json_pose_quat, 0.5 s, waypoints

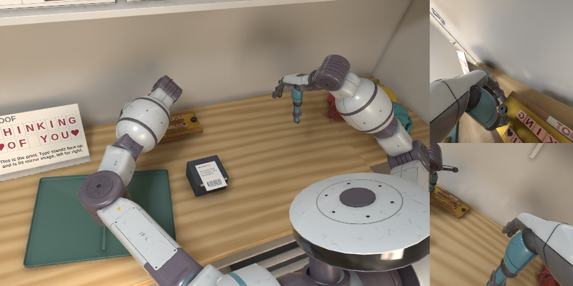R 721 -283 245, 0 0 -100, 100 0 0, 119, tips 21 -14 152, 30 130 154, 6 130 155. L 954 215 48, 2 0 -100, -41 -91 -1, 28, tips 22 -34 154, 34 -82 155, 9 -82 154. Base. Camera -14 418 1018, 60 -35 -72, -39 -91 12
{"right": {"position": [0.721, -0.283, 0.245], "rotation": [0.000, 0.707, 0.707, -0.001], "gripper": 0.119, "thumb": [0.021, -0.014, 0.152], "index": [0.030, 0.130, 0.154], "middle": [0.006, 0.130, 0.155]}, "left": {"position": [0.954, 0.215, 0.048], "rotation": [0.001, -0.978, 0.207, -0.008], "gripper": 0.028, "thumb": [0.022, -0.034, 0.154], "index": [0.034, -0.082, 0.155], "middle": [0.009, -0.082, 0.154]}, "base": [0.000, 0.000, 0.000]}

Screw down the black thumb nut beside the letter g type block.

{"right": {"position": [0.720, -0.282, 0.245], "rotation": [0.000, 0.707, 0.707, 0.000]}, "left": {"position": [0.953, 0.216, 0.048], "rotation": [0.010, -0.986, 0.164, -0.003], "gripper": 0.004, "thumb": [0.022, -0.044, 0.152], "index": [0.033, -0.074, 0.154], "middle": [0.009, -0.077, 0.154]}}
